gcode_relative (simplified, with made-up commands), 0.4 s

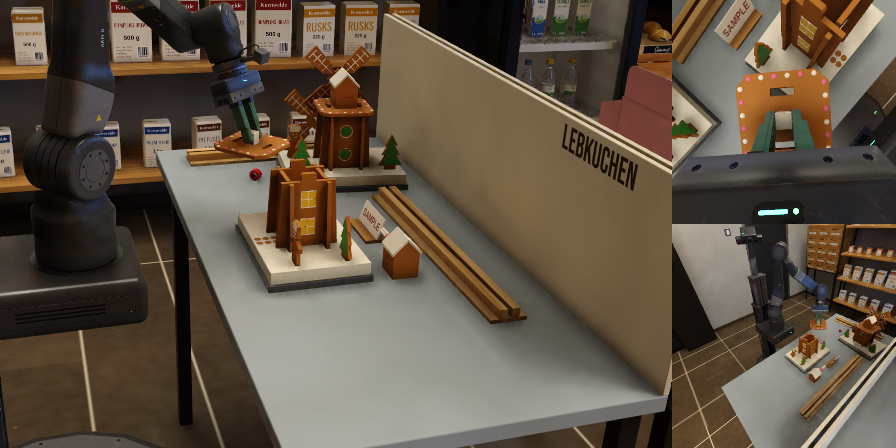R 419 127 193, 25 -27 -93, -74 -67 0, 19. Base. Camera -9 -1570 775, 31 86 -40, 95 -32 4

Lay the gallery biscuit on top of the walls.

G91 G1 X18.8 Y-57.0 Z27.0 A0.1 B-0.3 C-16.4 S17.4
